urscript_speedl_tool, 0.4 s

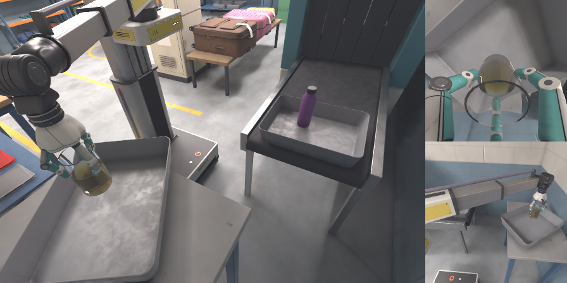R -362 395 366, 0 100 0, 85 0 52, 72, tips 0 -43 146, 39 23 147, -37 22 146. Camera 784, -5 68 74, 100 8 0

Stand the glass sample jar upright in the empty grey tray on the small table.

speedl(in_tool([-0.001, 0.001, 0.060, 0.00, 0.00, 0.00]), a=5)
rq_move(153)
set_thumb([0.000, 0.000, 0.000])
set_index([0.000, 0.000, 0.000])
set_middle([0.000, 0.000, 0.000])
